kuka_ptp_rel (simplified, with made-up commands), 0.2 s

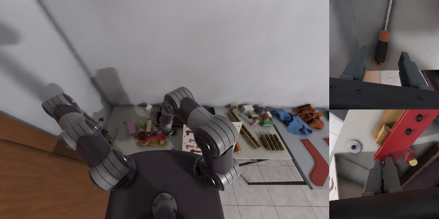R joints -34 32 52 88 0 9 79, 326 -8 918, -1 -1 -100, 71 70 -1, 8. L joints 47 70 1 101 -1 8 122, 323 467 871, -1 -1 -100, -22 -98 1, 56. Torso joints 862. Base. Head 0 56. Camera 13 3 1726, 56 0 -83, 0 -100 0

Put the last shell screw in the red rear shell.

R: PTP_REL {A1 -0.15, A2 1.35, A3 0.18, A4 -0.99, A5 0.02, A6 -0.55, A7 0.12}
R: GRIP(0.0)
